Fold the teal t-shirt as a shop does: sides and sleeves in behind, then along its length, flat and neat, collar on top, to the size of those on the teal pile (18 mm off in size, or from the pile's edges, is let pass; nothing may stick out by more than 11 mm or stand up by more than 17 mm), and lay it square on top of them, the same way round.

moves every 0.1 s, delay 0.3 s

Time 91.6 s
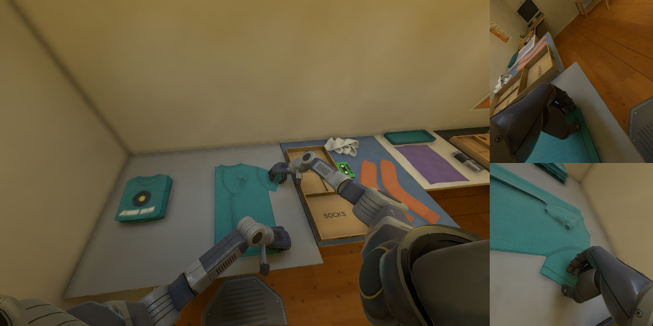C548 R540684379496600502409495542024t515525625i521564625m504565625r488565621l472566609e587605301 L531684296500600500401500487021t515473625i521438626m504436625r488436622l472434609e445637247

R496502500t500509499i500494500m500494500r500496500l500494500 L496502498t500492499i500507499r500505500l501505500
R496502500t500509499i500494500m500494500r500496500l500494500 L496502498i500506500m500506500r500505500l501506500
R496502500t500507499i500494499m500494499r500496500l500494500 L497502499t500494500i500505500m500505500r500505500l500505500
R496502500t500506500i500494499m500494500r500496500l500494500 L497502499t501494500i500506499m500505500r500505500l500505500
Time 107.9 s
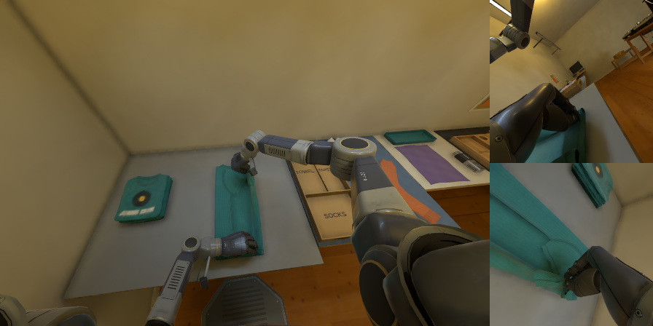C549 R496661375534590527407536500000t514536625i520549625m502548625r488546621l472550609e563579325 L507680293565575508425566490000t513457623i521454624m504448626r488453622l472451609e446635218

R482515495503489490500
R484516495502489490500
R485516496502490490500
R489517496502491490500
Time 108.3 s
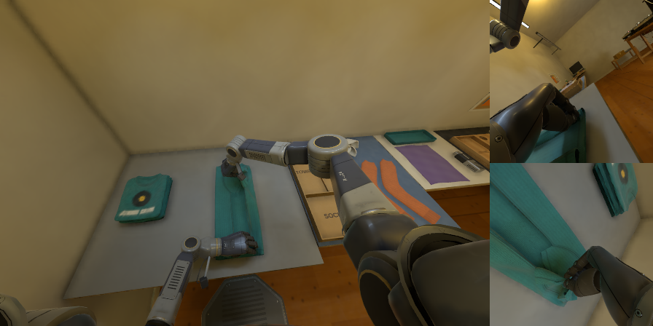C549 R487667374543583537414550487000t514536625i520549625m502548625r488546621l472550609e548581325 L507680293565575508425566490000t513457623i521454624m504448626r488453622l472451609e446634218

R492516496502491491500
R495514497501492492500
R497512498501494493500
R499509498501496495500
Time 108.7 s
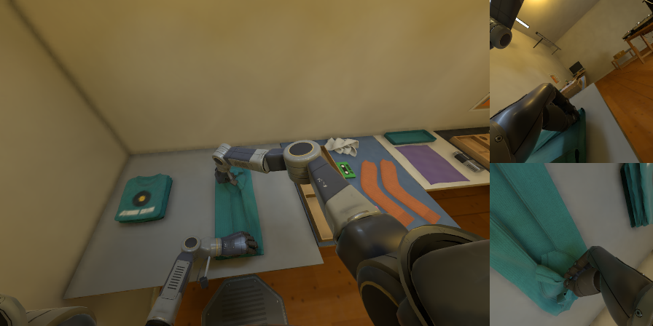C549 R482674373548575545425562477000t514536625i520549625m502548625r488546621l472550609e535585323 L507680293565575508425566490000t513457623i521454624m504448626r488453622l472451609e446634218

R500505498501497497500
hold
hold
hold
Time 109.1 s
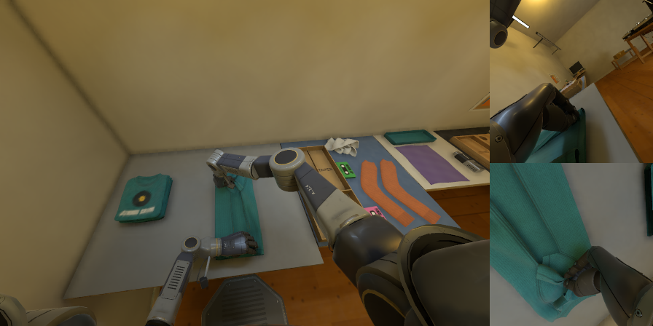C549 R481678373551570550433569473000t515536625i520549625m502547625r488546621l472550609e528588320 L507680293565575508425566490000t513457623i521454624m504448626r488453622l472451609e446634218

hold
hold
R501499499
R502499499
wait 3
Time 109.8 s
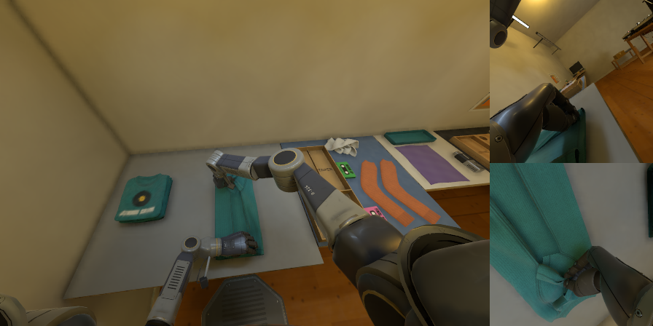C549 R481678373551570550433569473000t515536625i520549625m502547625r488546621l472550609e528588320 L507680293565575508425566490000t513457623i521454624m504448626r488453622l472451609e446635218

R497499498
R495499498
R494500497
R494500498
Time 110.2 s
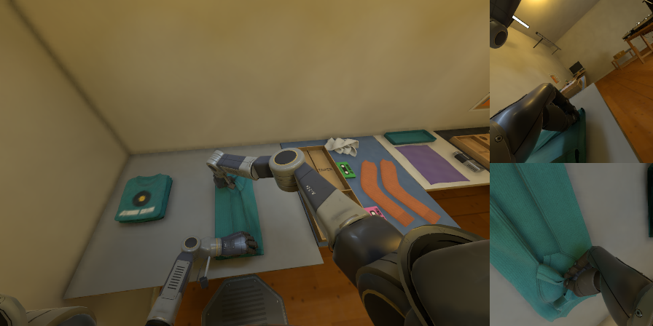C549 R481678373551570550433569473000t515536625i520549625m502547625r488546621l472550609e528588320 L507680293565575508425566490000t513457623i521454624m504448626r488453622l472451609e446634218

R496499498
R498499498
R498499498
hold
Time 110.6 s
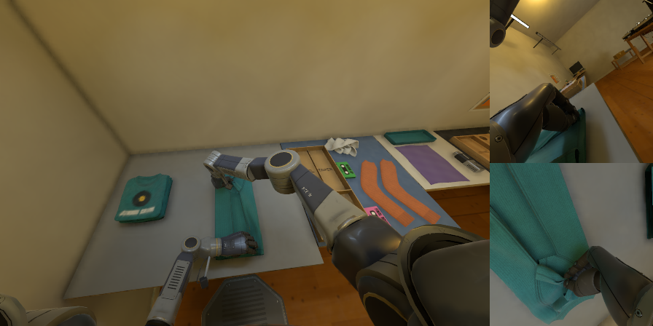C549 R479678372551570550433569473000t515536625i520549625m502547625r488546621l472550609e525588319 L507680293565575508425566490000t513457623i521454624m504448626r488453622l472451609e446634218

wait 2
R501498499t504532486i499485493m502494496r499503500l500501501 L500499499t505476488i498512494m500509495r500498500l500498500
R500497498t502515494i500499499m501504499r499509501l498508502 L500498499t504492496i500498499m500498498r500493500l498490501
R499497498t501494499i501515501m500518501r499520501l499518501 L499498499t502513501i501481503m500487500r500483501l498481501
R499497498t500485500i501518500m501517500r499520500l500519500 L498498499t502522502i499479502m501483499r500482500l500480500
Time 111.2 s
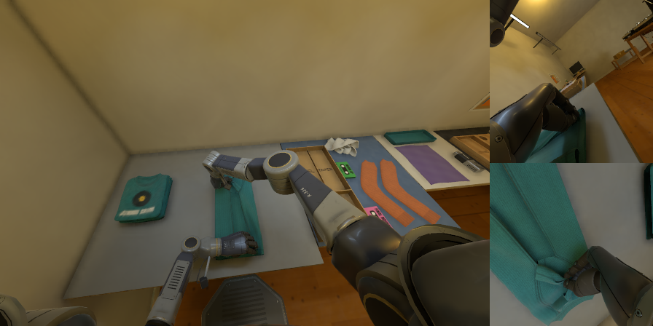C549 R478678372551570550433569473000t515536625i520549625m502547625r488546621l472550609e525588319 L507680293565575508425566490000t513457623i521454624m504448626r488453622l472451609e446634218

R498496498t500482500i500517499m502513499r501514500 L498497499t502524502i499482500m501485499l502487499
R498496497t500489500m502510500r501507499l501507499 L498497499t500512501i499491499r500492499l501493499
R496496496t500497500i500504500m501506501l501504499 L497497499t500503500m500498500r500494500l501497499
R496496496t500501500e495495500 L495498498i500498500r500496500
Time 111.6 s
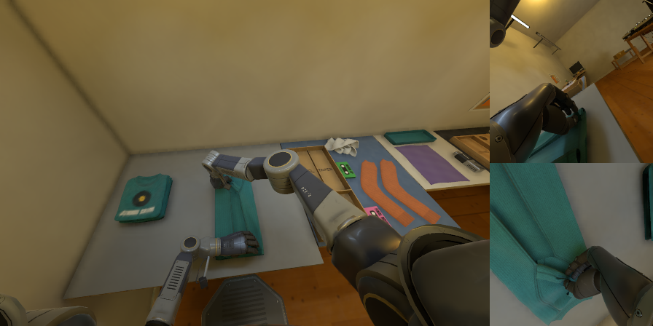C549 R477677372551570550433569473022t515528624i521565626m503564625r486567622l471568610e525588319 L506679293565575508425566490021t515471624i522436626m504433626r488436622l471431610e446634217

R494495495r500501500 L494498498
R492494494i500499500 L492497498
R490494492m500500499 L490496498
R489493492 L490496498
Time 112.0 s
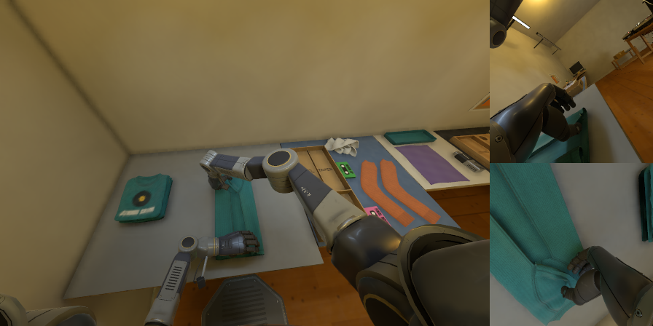C549 R475676370551570550433569473034t515522624i521572626m504571626r487571621l472573609e523586319 L504678292565575509425566490033t515478625i521429625m504429625r488429622l472427609e447634217

R489493492 L490496498
R489493492 L490496498
R490494492 L491497498
R493495494 L493497498
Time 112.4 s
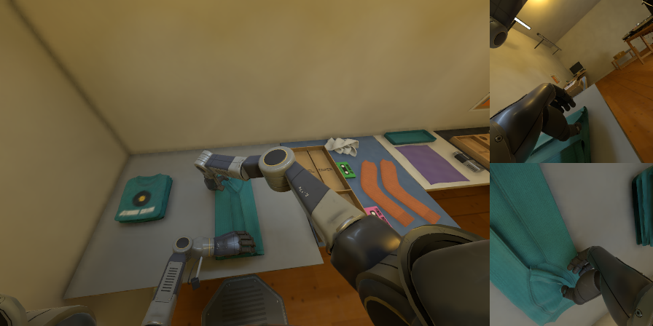C549 R471673368551570550433569473033t515523624i521571626m504571625r487571621l472573609e521585318 L500677292565575509425566490033t515477625i521429625m504429625r488428622l472427609e448634216

R496497496 L496498499
L499499499
R501499499
hold
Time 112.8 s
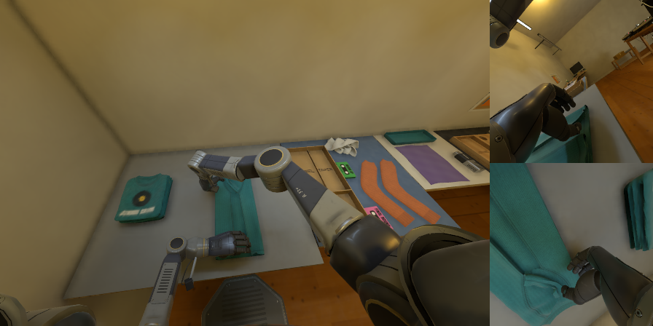C549 R467671365551570550433569473033t515523624i521571626m504571625r487571621l472573609e518584318 L496675291565575509425566490033t515477625i521429625m504429625r488428622l472427609e448634215

hold
hold
R511495505498501503500 L505496501500500506500
R521491510496502507500 L508493502499500513500
R526490513496503508500 L510493502498500515500
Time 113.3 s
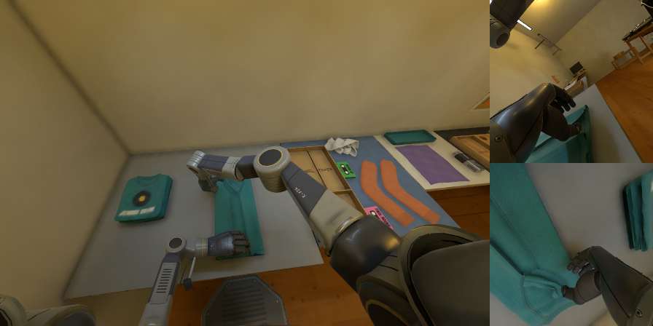C549 R466671365551570550433569473033t515523624i521571626m504571625r487571621l472573609e518584317 L496675291565575508425566490033t515477625i521429625m504429625r488428622l472427609e448634215

R525491512496502508500e533496511 L510494502498500515500
R522493510496502507500e530496507 L509494502498500515500
R520495509496503507500e526500505 L508495502498500515500
R519497508496502507500e524502503 L508497502499500515500
